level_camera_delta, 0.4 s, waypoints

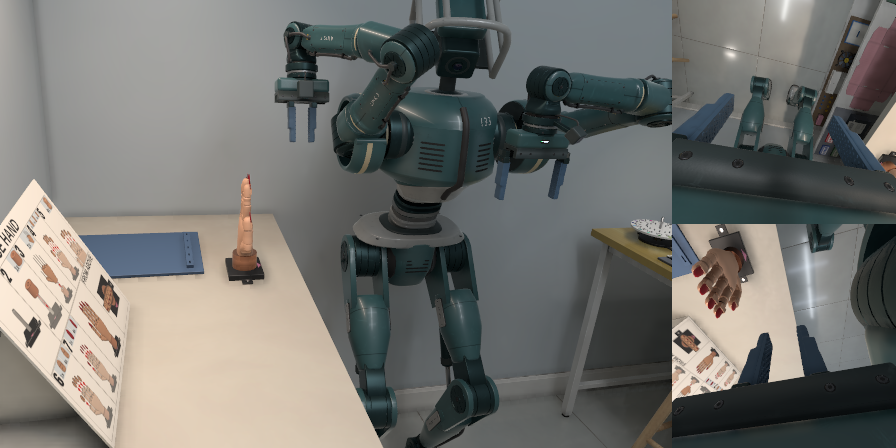R -55 261 1241, 7 96 -27, 97 0 26, 30. L 398 306 1087, 0 100 0, -97 0 -26, 110. Base. Camera 586, 3 34 94, 100 -7 0

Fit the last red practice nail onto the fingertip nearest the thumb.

done
